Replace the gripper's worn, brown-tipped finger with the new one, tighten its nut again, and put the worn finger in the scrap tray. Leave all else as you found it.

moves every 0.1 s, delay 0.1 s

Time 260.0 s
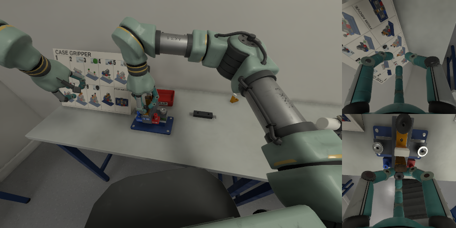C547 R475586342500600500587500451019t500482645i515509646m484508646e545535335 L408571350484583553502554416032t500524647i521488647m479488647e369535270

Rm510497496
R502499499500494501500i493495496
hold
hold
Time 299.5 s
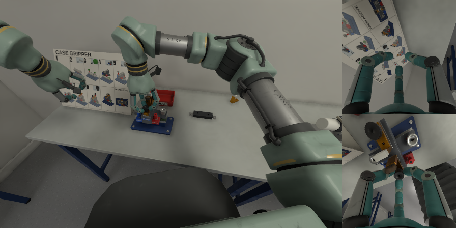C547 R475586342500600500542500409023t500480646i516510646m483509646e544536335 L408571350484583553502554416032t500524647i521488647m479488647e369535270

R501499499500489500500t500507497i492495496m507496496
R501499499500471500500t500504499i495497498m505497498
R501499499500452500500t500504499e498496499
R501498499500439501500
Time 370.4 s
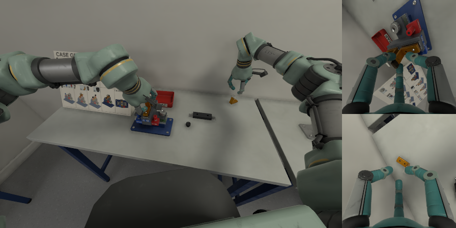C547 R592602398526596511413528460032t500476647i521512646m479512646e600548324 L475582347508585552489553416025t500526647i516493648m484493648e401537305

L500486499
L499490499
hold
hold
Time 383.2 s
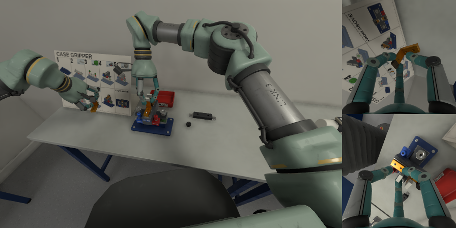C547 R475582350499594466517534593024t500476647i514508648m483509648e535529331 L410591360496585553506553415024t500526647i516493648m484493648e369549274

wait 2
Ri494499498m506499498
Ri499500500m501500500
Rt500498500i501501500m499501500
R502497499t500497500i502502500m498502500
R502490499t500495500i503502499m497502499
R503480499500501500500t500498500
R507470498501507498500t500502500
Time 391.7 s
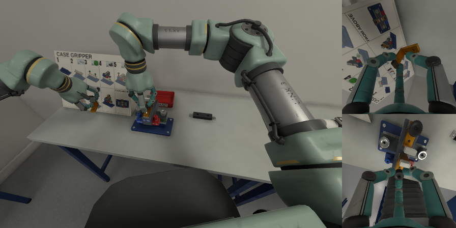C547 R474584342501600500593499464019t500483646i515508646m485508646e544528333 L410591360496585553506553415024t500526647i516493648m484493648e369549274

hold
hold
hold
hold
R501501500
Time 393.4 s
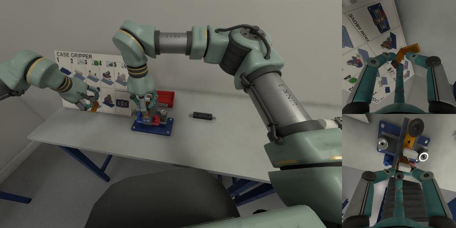C547 R475587343500600500592500462019t500483646i515508646m485508646e545531334 L410591360496585553506553415024t500526647i516493648m484493648e369549274

R501499500500541500500
R501499500500547500500e497513503
R501499500500546500500i490496495m509495495
R501499499500532500500
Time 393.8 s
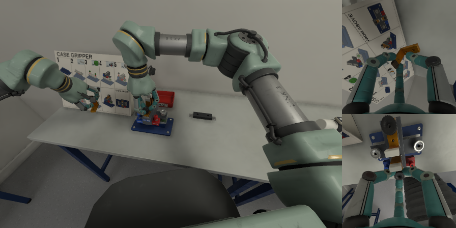C547 R475588343500600500560500420019t500483646i515508646m485509646e544533334 L410591360496585553506553415024t500526647i516493648m484493648e369549274

hold
hold
hold
R501498499500497500500
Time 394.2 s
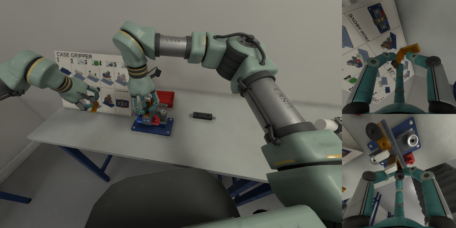C547 R475588343500600500542500409019t500483645i515509646m485509646e544535335 L410591360496585553506553415024t500526647i516493648m484493648e369549274

R501497500500494500500
R501497500500491501500
R501497499501490501500
R501497499501490501500
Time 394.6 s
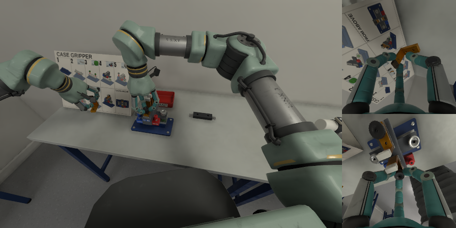C547 R475588343500600500549500413019t500483645i515509646m484509646e544535334 L410591360496585553506553415024t500526647i516493648m484493648e369549274

R501496499500491500500
R501496499500491500500
R501496498500491500500
R501496498500490500500
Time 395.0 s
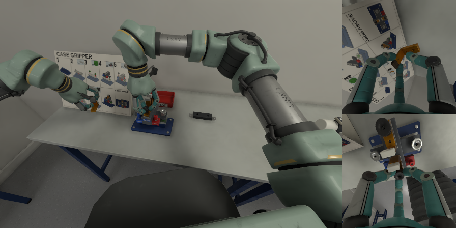C547 R475587343500600500559500419019t500483646i515509646m484508646e544534334 L410591360496585553506553415024t500526647i516493648m484493648e369549274

R501496498500490500500
R501495498500490500500
R501495498500491500500
R501495498500491500500m510497496
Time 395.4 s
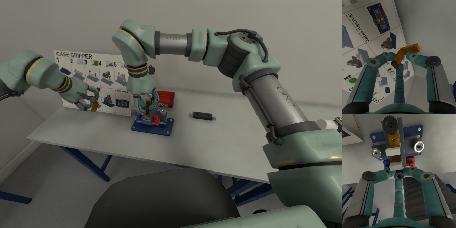C547 R475587342500600500568500427019t500483646i515509646m484508646e545533334 L410591359496585553506553415024t500526647i516493648m484493648e369549274

R501495498500491500500
R501494498500490500500
R501494498500490500500
R501495498500490500500
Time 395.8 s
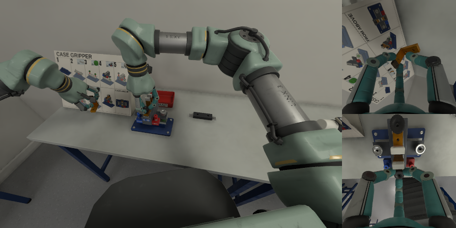C547 R475587342500600500575500434019t500483646i515509646m485509646e544532333 L410591359496585553506553415024t500526647i516493648m484493648e369549274

R501495498500491501500i491494495
R502495498500491501500
R502495499500491500500
R501495499500490500500
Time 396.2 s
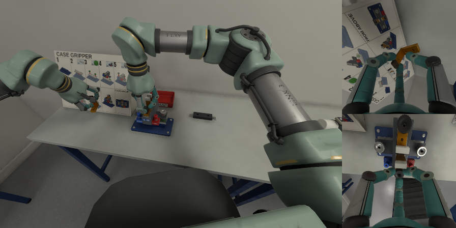C547 R475586342500600500583500445019t500482646i516509646m486509646e545531333 L410591359496585553506553415024t500526647i516493648m484493648e369549274

R501495498500490500500
R501494498500490500500i490494495m507497497
R501494498500491500500
R501495499500491500500
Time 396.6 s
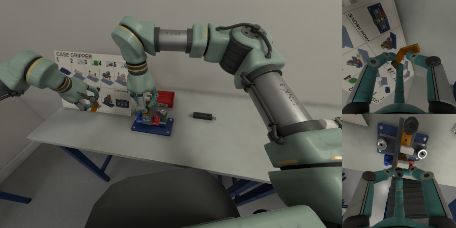C547 R475585342500600499590500456015t500484645i512507645m487509645e545530333 L410591359496585553506553415024t500526647i516493648m484493648e369549274

R501499500500492500500t500496502i505503503m497500501
R502500500500494500500t500495503m494502503
hold
hold
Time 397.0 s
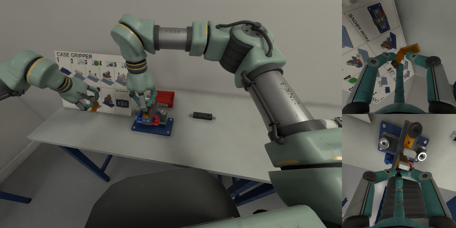C547 R475584343500600499593500464015t500483646i513507646m488507645e544529333 L410591360497585553506553415024t500526647i516493648m484493648e369549274

hold
R501499499t500494500i506503500m491506502
R501498499t500492500i507504500m487508502
Rm486508502
Rm494504500
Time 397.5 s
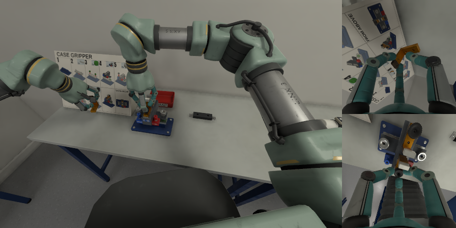C547 R475584343500600499593499464027t500478647i518510646m482511647e544529333 L410591360496585553506553415024t500526647i516493648m484493648e369549274

Rm500500499
Ri501501500m503498499
hold
hold
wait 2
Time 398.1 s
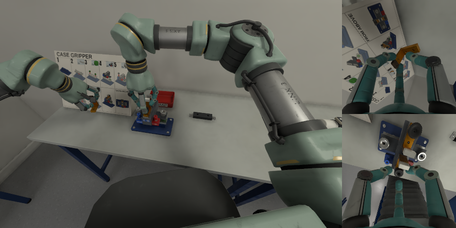C547 R475584343500600499593500464035t500475647i522513646m478513646e544528333 L410591360496585553506553415024t500526647i516493648m484493648e369549274

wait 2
R501502498
R501505498
R501508497
R501508497501501501500
hold
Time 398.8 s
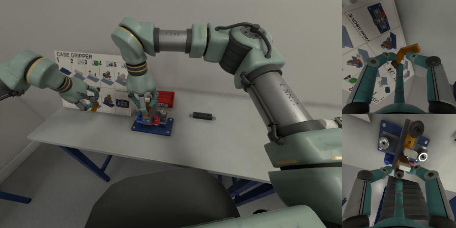C547 R474586342500600499593500464035t500475647i522513646m478513646e544530333 L410591360496585553506553415024t500526647i516493648m484493648e369549274

hold
hold
R502499499500499500500t500504500i497498500m503498500
R502499499500498500500t500503499i497498499m503498499
Rt500506498i493496497m507496497
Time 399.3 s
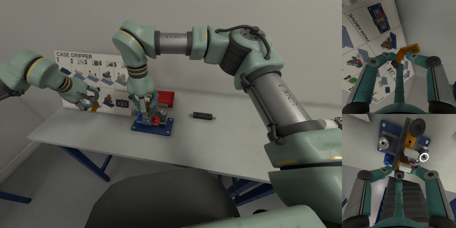C547 R474587342500600500593500464034t500475647i522513646m478513646e545531334 L410591360496585553506553415024t500526647i516493648m484493648e369549274

R501498499500498500500t500501500i499500500m501500500
R501499499500493500500t500503499i496498499m503498499
R501499499500488500500t500499501i502501502m499501502
R501499499500488500500t500502500i498499500m502499500
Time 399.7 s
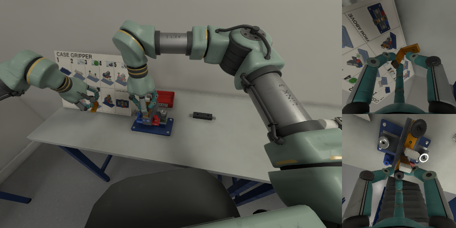C547 R475587342500600500594500466026t500479646i518510645m482510645e545531334 L410591360496585553506553415024t500526647i516493648m484493648e369549274

Rt500498501i502501501m499501501
hold
hold
hold
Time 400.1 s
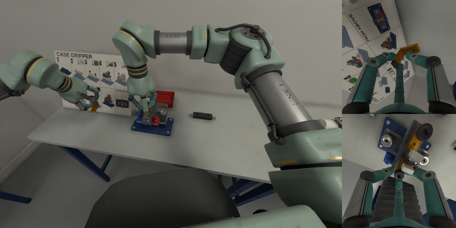C547 R474587342500600500597500477025t500479646i518510646m482510646e545530333 L410591360496585553506553415024t500526647i516493648m484493648e369549274

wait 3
R502499499
hold
hold
R502499499500501500500t500501500i499500500
R502499498500503500500t500504498i495497498m505497498
R501499498500506500500t500503500i498499500m502499500
R501499499500512500500t500502499i498499499m502499499
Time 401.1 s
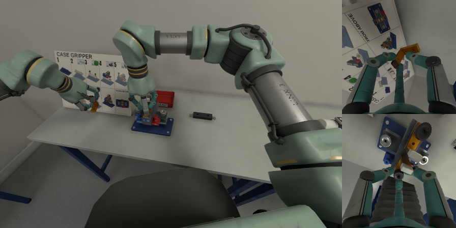C547 R475588342500600500597500475024t500480646i517510646m483510646e545530333 L410591360496585553506553415024t500526647i516493648m484493648e369549274

R501499499500529500500t500504499i496497498m504497498
R501499499500548500500t500506497i492495496m508495496
R501499499501561500500t500503499i496498498m504497498
R501499499501561500500t500503499i495499498m504497498
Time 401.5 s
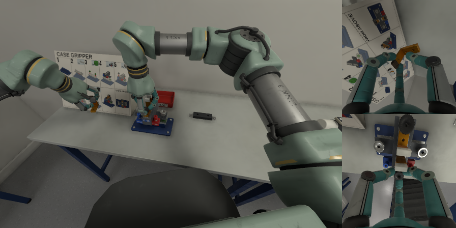C547 R475588342500600500579500439020t500482645i515508645m485510645e545531334 L410591360496585553506553415024t500526647i516493648m484493648e369549274

R501499499501543500500t500503499i494498498m505496498
Rt500504498m506495497
R501499499500506500500
Ri493498497
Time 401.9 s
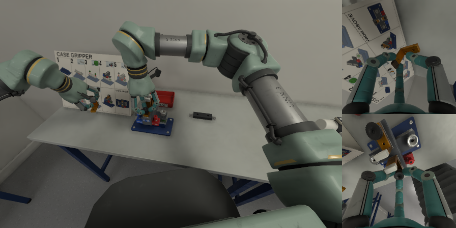C547 R475588342500600501542500409020t500482645i515508645m485510645e545533334 L410591360496585553506553415024t500526647i516493648m484493648e369549274

Rm505495497
R502499499500499500500t500503499i495498498m504496498
R501498499500495501500t500501499i498499499m501499499e499504501
R501498499500487501500t500499500i501500500m499501500
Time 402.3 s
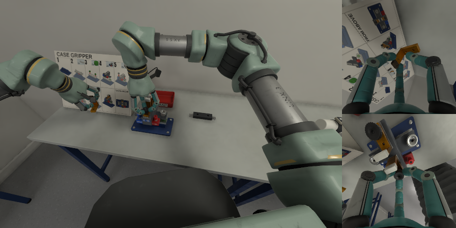C547 R475588342500600500542500409020t500482645i515508645m485509645e544533334 L410591360496585553506553415024t500526647i516493648m484493648e369549274

R501498499500469500500
R501498499500451500500
R501498499500439500500m501500500
R501498499500439500500
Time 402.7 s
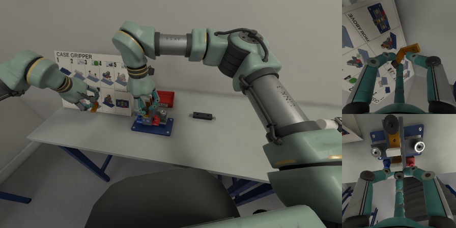C547 R475588342500600500569500427023t500481645i516509645m483510645e544533334 L410591360496585553506553415024t500526647i516493648m484493648e369549274

R502499499500457500500
Rt500501500
hold
hold
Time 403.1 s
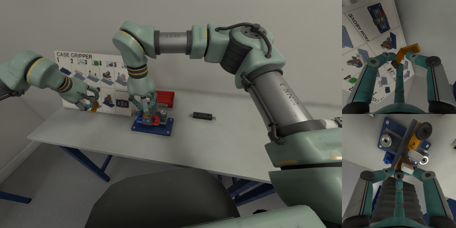C547 R475588342500600500597500477023t500481645i517509645m484510645e545530333 L410591360496585553506553415024t500526647i516493648m484493648e369549274

hold
Rt500499501i501501501m499500501
R501499499500502500500t500502500i497499499m503498499
R501499499500505500500t500503499i495498498m505496498
R501499499500512500500t500504499i494497498
R501499499500529500500i496498499
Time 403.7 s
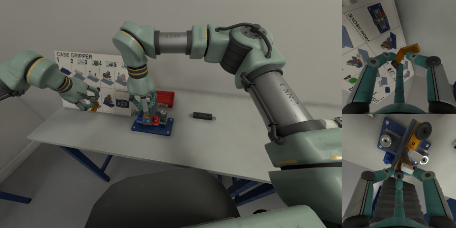C547 R475588342500600500597500475022t500481646i516509645m484510646e545530333 L410591360496585553506553415024t500526647i516493648m484493648e369549274

R501499499501548500500t500504499i496498499e499512503
R501499499501561500500
R501499499500562500500t500504498i495497498m505496498
R501499499500543500500t500504498i494497497m506496497
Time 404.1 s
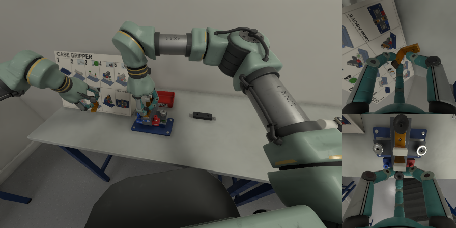C547 R475588342500600500573500431020t500482646i516509646m485510645e545533334 L410591360497585553506553415024t500526647i516493648m484493648e369549274

R501499499500521500500t500505498i493496497m507495497
Ri492496496
Rt500505498
hold
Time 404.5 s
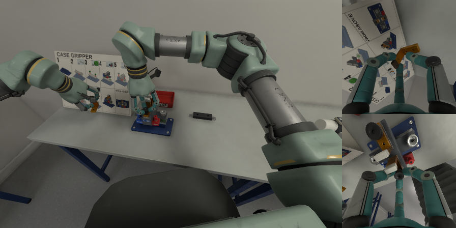C547 R475588342500600500542500409020t500482646i515508645m485510646e544534334 L410591360496585553506553415024t500526647i516493648m484493648e369549274

Rt500504498i494497497m505496497
R501499499500495501500t500501499i498499499m502499499
R501498499500488501500t500499500i501500500m499500500
R501498499500469500500t500498500i502501500m498501500
R501498499500451500500m499501500
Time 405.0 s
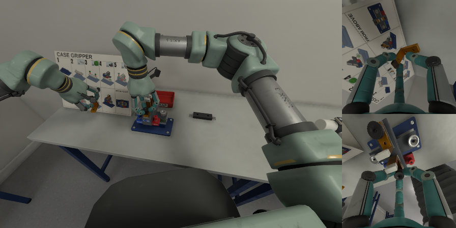C547 R474588342500600500547500412021t500482646i516509646m484510646e545534335 L410591360496585553506553415024t500526647i516493648m484493648e369549274

R501499499500439500500
R502498499500439500500
R502499499500457500500i499500500
Rt500499500i500500501
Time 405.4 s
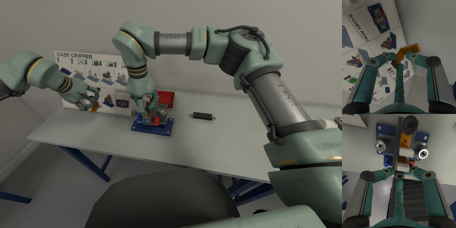C547 R475588342500600500591500459024t500480646i517510645m483511646e545530334 L410591360497585553506553415024t500526647i516493648m484493648e369549274

Ri500500501
hold
Ri500500499
Rt500502501i498499500m501498501
Rt500501500i497498499m501498500
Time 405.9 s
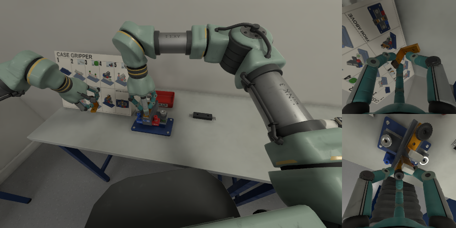C547 R475588342500600500597500477024t500480646i517510646m483511646e545530333 L410591360496585553506553415024t500526647i516493648m484493648e369549274

R501499499500502501500t500504498i493496497m505496497
R501499499500505500500t500505498i491495496m508495496
R501499499500512500500t500504498i493496497m506496497
R501498498501530500500t500504499i493496497m507496497e498508502
R501499498501548500500
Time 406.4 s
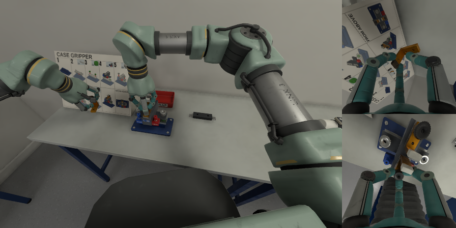C547 R475588342500600500596500473020t500482645i515508645m484510646e544530333 L410591360496585553506553415024t500526647i516493648m484493648e369549274

R501499498500561500500i492497497m507494497
R501499499500561500500t500505498i490497496
R501499499500543500500i490498496
R501499499500521500500
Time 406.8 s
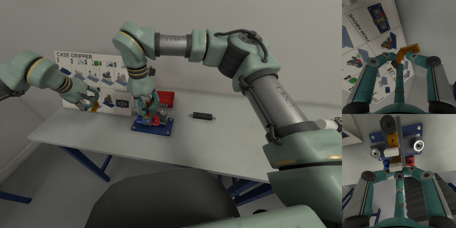C547 R475588342500600500558500419020t500482645i516507646m485510646e544533334 L410591360496585553506553415024t500526647i516493648m484493648e369549274

R501499499500506500500
Rt500504498m507493496
hold
R501499499500499500500t500503498i493498497m505495497
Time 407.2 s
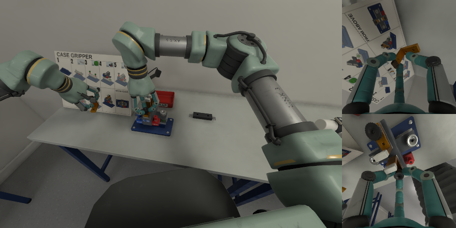C547 R475588342500600500542500409019t500482645i515508646m485510646e544534334 L410591360496585553506553415024t500526647i516493648m484493648e369549274

R501498499500495501500t500501500i498499499m502499499
R501498499500487501500t500499500i501500500m500501500
R501498499500469500500t500499500i501501500m499501500
R501498499500451500500t500499500
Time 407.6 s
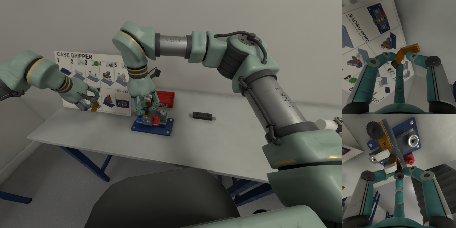C547 R475588342500600500547500412021t500481646i516508646m484510646e545534334 L410591360496585553506553415024t500526647i516493648m484493648e369549274

R501498499500439500500
R501498499500439500500
R501499499500457500500
hold
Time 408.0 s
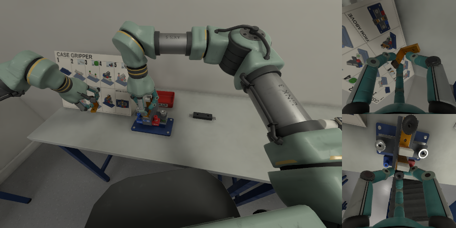C547 R475588342500600500591500459023t500480645i517509646m483511646e545530333 L410591360497585553506553415024t500526647i516493648m484493648e369549274

hold
hold
hold
Rt500499501i500501500m499499500
R502499499500502501500t500502499i496498498m504497498
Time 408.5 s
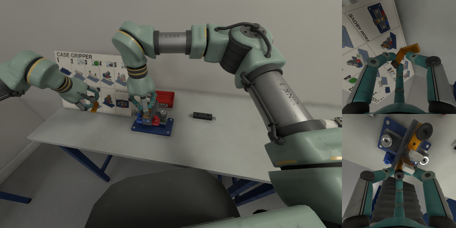C547 R474588342500600500597500477023t500480646i517509646m483511646e544529333 L410591360496585553506553415024t500526647i516493648m484493648e369549274

R502499499500505501500t500505498i492496496m508494496
R501499499500512500500t500506497i492495496e499506501
R501499499500530500500t500505498
R501499499500548500500
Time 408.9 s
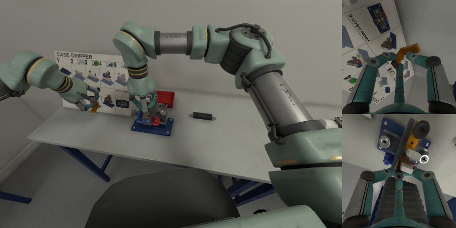C547 R475588342500600500596500471020t500482645i515508645m485509645e545530333 L410591360496585553506553415024t500526647i516493648m484493648e369549274

R501498499501561500500t500504499i493497497
R501498499501561500500
R501499499500543500500
R501499499500522500500i492497497m507495497
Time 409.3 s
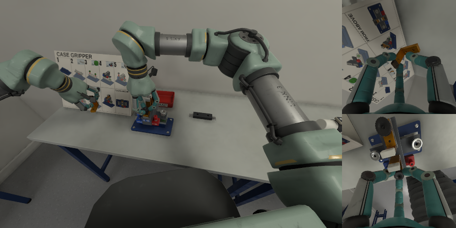C547 R474588342500600501551500414020t500482645i515508645m485509645e545532334 L410591360497585553506553415024t500526647i516493648m484493648e369549274

hold
hold
hold
R501498499500494500500t500503499i494498498m505496498e498505501
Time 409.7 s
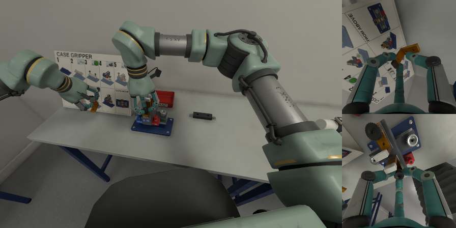C547 R474588342500600500541500409019t500482645i515508645m485509645e544533334 L410591360496585553506553415024t500526647i516493648m484493648e369549274

R501498499500486500500t500501499i498499499m502499499
R501498499500468500500t500499500i501500500m499500500
R501499499500451500500i501500500m499501500
R501499499500439500500
